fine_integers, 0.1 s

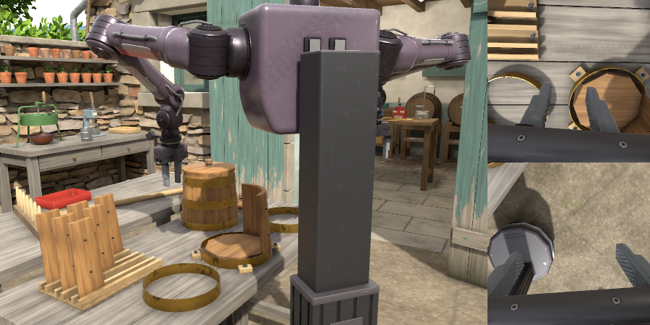R 404 -456 323, 0 1 -100, -5 -100 -1, 110. L 482 258 273, 6 -1 -100, 58 -82 4, 40. Base. Camera -846 451 594, 93 -31 -19, -32 -95 -1
40411,-45600,32313,-31336,798,17,11000,48216,25841,27326,29692,9436,934,4030,0,0,0

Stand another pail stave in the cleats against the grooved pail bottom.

40380,-45641,32259,-31341,803,39,11000,49854,30965,27176,30599,4048,923,4030,-1,4,1
